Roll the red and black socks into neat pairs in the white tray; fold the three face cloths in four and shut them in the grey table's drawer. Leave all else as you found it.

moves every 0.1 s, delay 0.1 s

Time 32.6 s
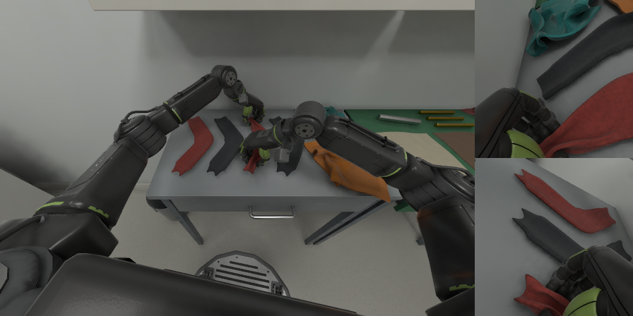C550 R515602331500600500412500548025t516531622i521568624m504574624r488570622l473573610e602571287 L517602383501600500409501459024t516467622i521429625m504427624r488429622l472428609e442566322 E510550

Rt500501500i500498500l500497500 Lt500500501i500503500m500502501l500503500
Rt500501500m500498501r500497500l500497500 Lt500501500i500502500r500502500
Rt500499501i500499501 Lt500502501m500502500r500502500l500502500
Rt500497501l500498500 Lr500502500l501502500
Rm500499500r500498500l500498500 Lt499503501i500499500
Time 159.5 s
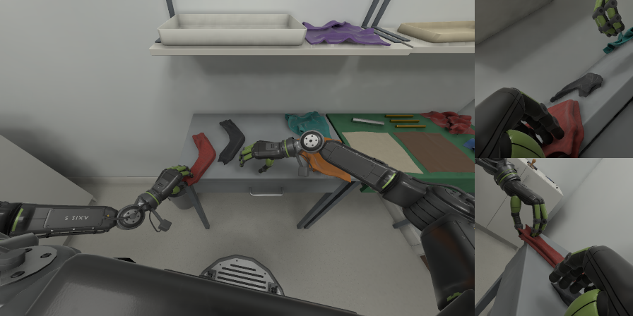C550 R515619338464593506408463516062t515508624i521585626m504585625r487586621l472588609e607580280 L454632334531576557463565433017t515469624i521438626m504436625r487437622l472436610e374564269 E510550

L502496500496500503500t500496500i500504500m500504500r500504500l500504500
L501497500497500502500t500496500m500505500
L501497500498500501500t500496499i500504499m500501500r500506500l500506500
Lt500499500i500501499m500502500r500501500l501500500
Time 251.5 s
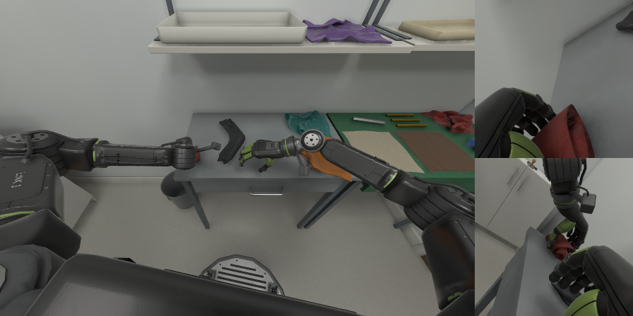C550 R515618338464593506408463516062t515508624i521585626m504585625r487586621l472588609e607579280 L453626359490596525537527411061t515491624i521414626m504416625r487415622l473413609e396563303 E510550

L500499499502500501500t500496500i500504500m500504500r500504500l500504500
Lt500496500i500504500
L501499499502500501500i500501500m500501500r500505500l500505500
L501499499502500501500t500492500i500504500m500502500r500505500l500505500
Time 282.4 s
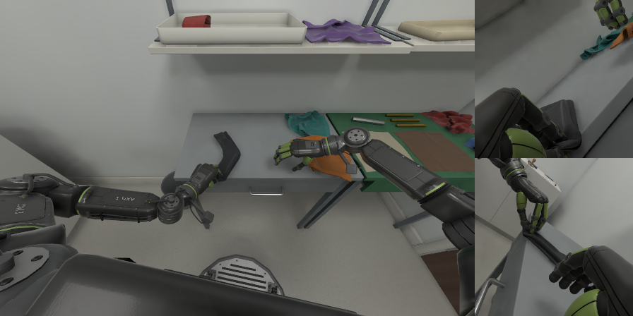C550 R547618340463593506408463516062t515508624i521585626m504585625r487586621l472588609e618578269 L483629335528581551461558429000t515462625i522447626m504448626r487453621l472451609e387579287 E510550

Lt501485495i499510496m500505498
Lt501484494i498511496
L500500500497500502500t501483494
L500498502492500505500t501482494i498512496e502489510
L501496503488500507500
L501495503486500508500m501505498
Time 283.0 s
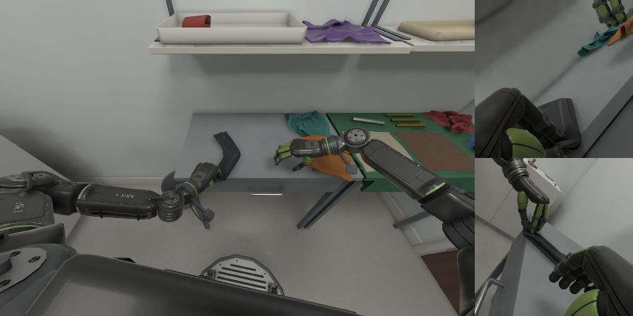C550 R547618340463593506408463516062t515508624i521585626m504585625r487586621l472588609e618578269 L483629335524586545458551425000t515462625i521447626m504449626r487453621l472451609e388575291 E510550

R500499500 L502494502486500508500t502486495i499510496
L502494502486500507500t501488496i499509497m500504498
L502495502486500507500
L502495502486500508500
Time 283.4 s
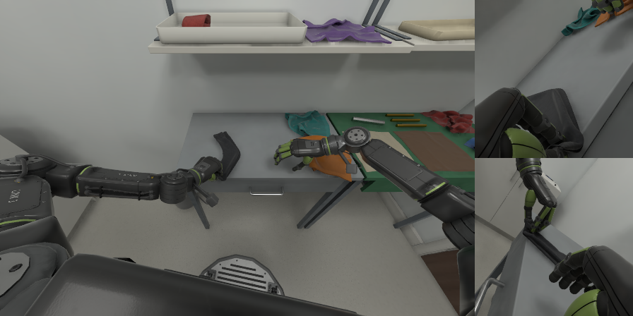C550 R547618340463593506408463516062t515508624i521585626m504585625r487586621l472588609e618578269 L483627336512597523453526416000t514463625i521448626m504450625r487453621l472451609e391569296 E510550

L503496502486500508500t502486496
L503496503486500507500
L502496504486499507500e513484516
L502495504486500508500t502485495i500509497e516483517
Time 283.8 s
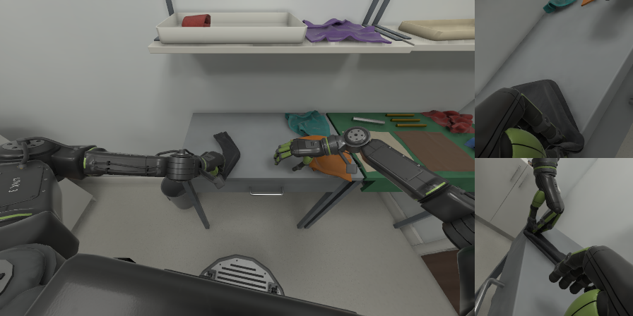C550 R547618340463593506408463516062t515508624i521585626m504585625r487586621l472588609e618578268 L484626336503600505452506413000t514463626i521448626m503450625r487453621l472451609e396563303 E510550

L503496503486500508500e516485516
L503497503486500507500
L502497504486500507500
L502497504487500507500t501484495
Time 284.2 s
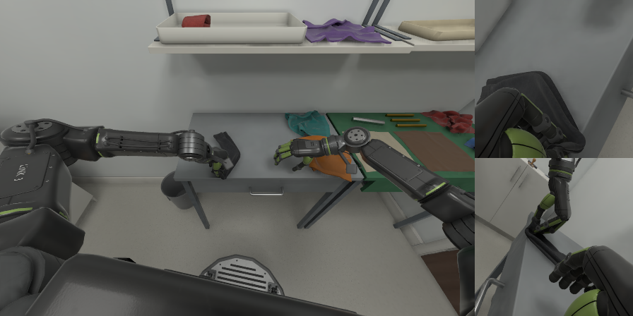C550 R547618340463593506408463516062t515508624i521585626m504585625r487586621l472588609e618578268 L484625338490598482453479414000t515462625i522449626m503450625r487453621l472451609e403558310 E510550

L503498504487500507500i498509497
L503499504486500508500
L503499505486500508500t502483494m501504498
L503499505487500508500i499510496
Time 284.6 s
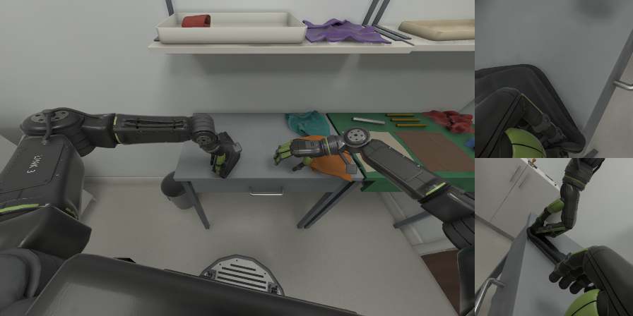C550 R547618340463593506408463516062t515508624i521585626m504585625r487586621l472588609e618578268 L485624339480591465456459420000t514462625i521448626m503450625r487453621l472451609e412556315 E510550

L503500504487500507500
L503500504487500507500t502483494
L503501505487500508500
L503501506487500508500t502482494
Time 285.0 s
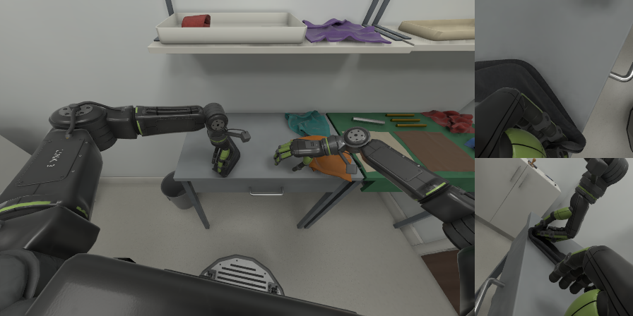C550 R547618339463593506408463516062t515508624i521585626m504585625r487586621l472588609e618578268 L486624340471580447461440430000t515462625i522448626m504449625r487453621l472451609e423556319 E510550

L503501505487500507500
L503500505489500506500i498511496
L503500506492500505500
L503500505495500503500t502481493i499512496
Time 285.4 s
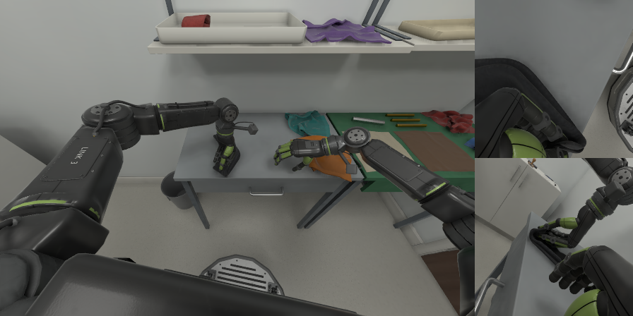C550 R547618339463593506408463516062t515508624i521585626m504585625r487586621l472588609e617578268 L488624343463565433469424444000t514462625i521448626m504449625r487453621l472451609e434558322 E510550

L502501505497500501500
L502502505499500501500
R499499499 L501502503m500505498
L500501501500500500500
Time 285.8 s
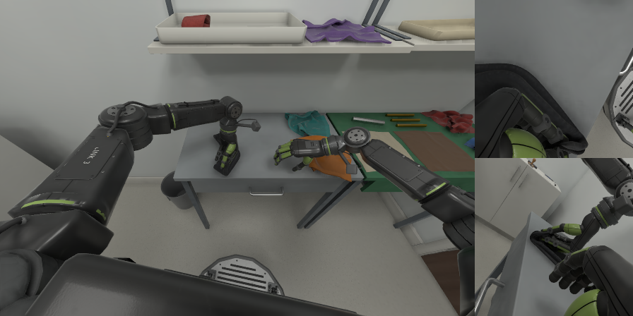C550 R547618339463593506408463516062t515508624i521585626m504585625r487586621l472588609e617578268 L489625345462562431470421446000t515462625i522449626m504450625r487453621l472451609e438559323 E510550

hold
hold
L500498499
L500498499502500499500e498496500
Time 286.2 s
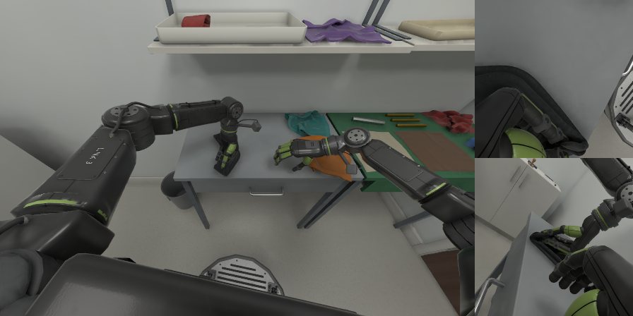C550 R547618339463593506408463516062t515508624i521585626m504585625r487586621l472588609e617578268 L489625345462562431470422446000t515462625i522449626m503450625r487453621l472451609e438560323 E510550

L500498500507500496500t501487496i498506498m501501499r500497500l500497501e490493500
L499497500512500494500t501496498i499495501m501495500r500492500l500493501
L498497499514500493500t500501499i499491501m500493500l500492500
L499497500514500492500t501503499i500491500m500492500r500492500l500491500
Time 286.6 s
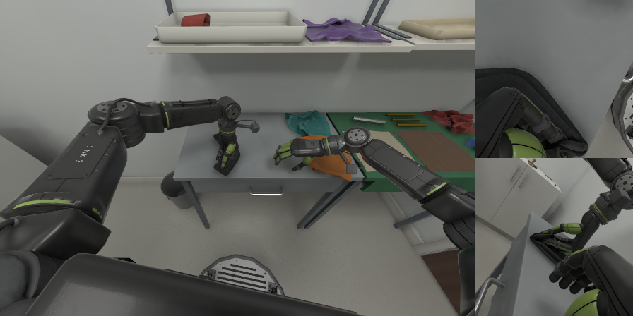C550 R547618339463593506409463516062t515508624i521585626m504585625r487586621l472588609e617578268 L489625346467574441465433435001t514462625i521447626m504446625r487447621l472445610e430556322 E510550

L500498500513500492500t501503499i500489500m500494500r500494500
L500498500513500492500t501503500i500495498r500495500l500495500
L500498500514500492500t500502500i500499499m500499500
L500498500514500492500t500502500i500501499m500499500r500497500l501498500
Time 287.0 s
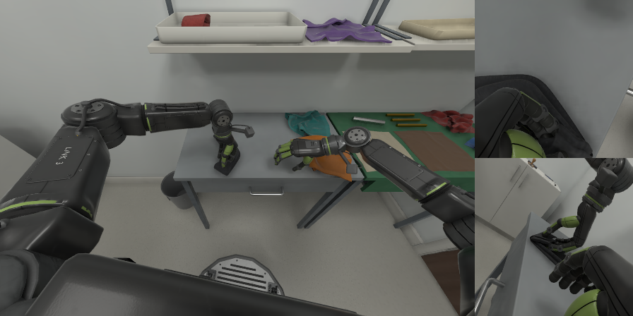C550 R547618339463593506408463516062t515508624i521585626m504585625r487586621l472588609e618578268 L490625347476588458457452423011t515466624i521439626m504440625r487440621l472438609e421555319 E510550

L500499500514500492500
L499500500514499493500t500503500i500498500m500497500r500497500l500497500
L500500500514499493500
L500500500514500492500t500504500i500496500m500496500r500496500l500496500
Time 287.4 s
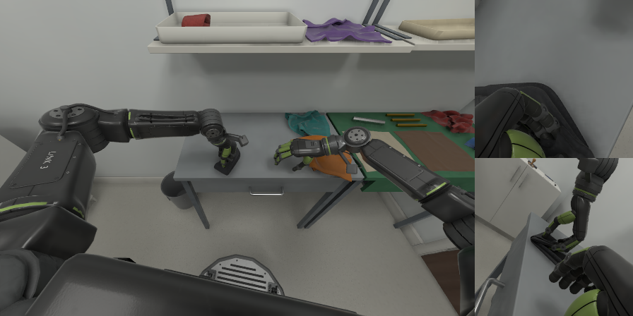C550 R547618339463593506408463516062t515508624i521585626m504585625r487586621l472588609e618578268 L490625348487597478454474415016t515468624i521438625m504438625r487437621l472435609e413556315 E510550

L500499500513500492500l500497500e486503492
L500499500513500493500t500505500i500495500m500496500r500496500l500495500
L501499501512500493500m500497500l500497500
L500501500511501494500t500505500i500496500m500496500r500496500l500496500
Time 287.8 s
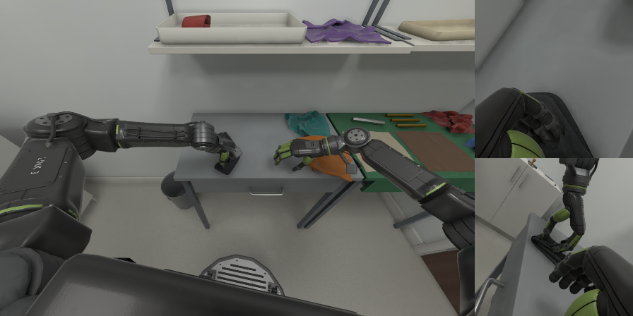C550 R547618340463593506408463516062t515508624i521585626m504585625r487586621l472588609e618578268 L491626349498600497452496412025t515473624i521433625m504434625r487433621l472431609e407559312 E510550

L500500500510500495500t500503500i500497500m500497500l500497500
L501499500508500496500
L500499500
L500499499501500499500
